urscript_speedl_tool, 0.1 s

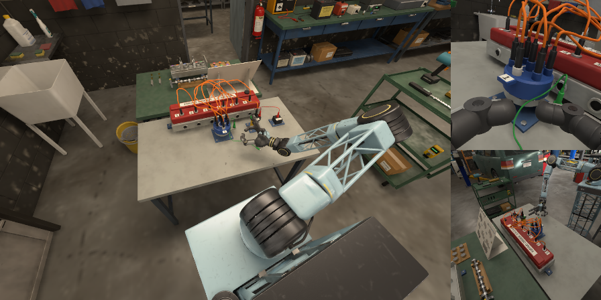R 116 841 756, -84 13 53, 52 -13 85, 19, tips 0 -23 158, 30 122 159, 0 20 160, -30 122 159. Base. Camera 978, 0 81 59, 100 0 0

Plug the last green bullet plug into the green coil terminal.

speedl(in_tool([0.003, -0.008, -0.093, -0.22, -0.79, -0.49]), a=5)
rq_move(222)
set_thumb([0.000, 0.000, 0.000])
set_index([0.000, 0.000, 0.000])
set_middle([0.000, 0.000, 0.000])
set_ring([0.000, 0.010, -0.006])
set_base([0.000, 0.000, 0.00])
